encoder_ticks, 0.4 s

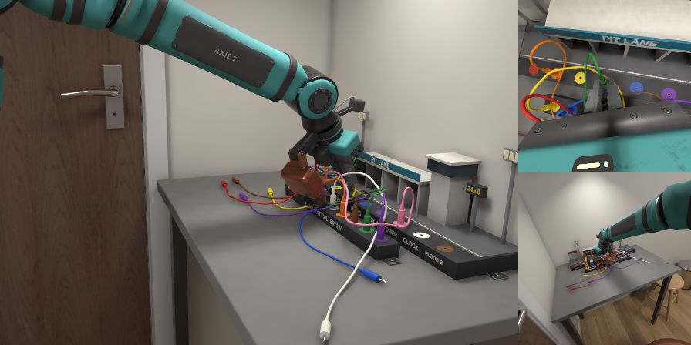R joints -10 5 108 14 33 157, 795 156 67, 52 23 -82, 40 -92 0, 10. Camera 292 -757 342, 31 92 -25, 95 -32 1
1938,2110,3274,2211,2427,3832,10

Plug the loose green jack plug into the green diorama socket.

1943,2116,3267,2215,2429,3824,0
